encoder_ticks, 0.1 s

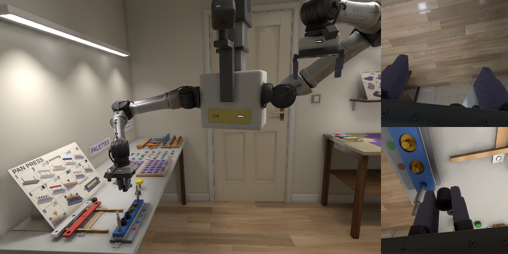R joints 71 71 -101 111 73 -66 23, 412 -394 901, 0 0 -100, 36 -93 0, 21. L joints -3 126 28 120 132 -90 41, 342 336 1347, 0 0 -100, 0 -100 0, 94. Torso joints 573. Base. Camera 1069 288 1333, -88 -44 -19, -44 90 -5
2856,2854,901,3309,2877,1299,2314,21,2014,3477,2371,3418,3554,1024,2510,94,573,0,0,2048

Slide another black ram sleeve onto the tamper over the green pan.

2872,2771,891,3281,2877,1287,2369,16,2015,3477,2371,3418,3554,1024,2510,94,573,0,0,2048
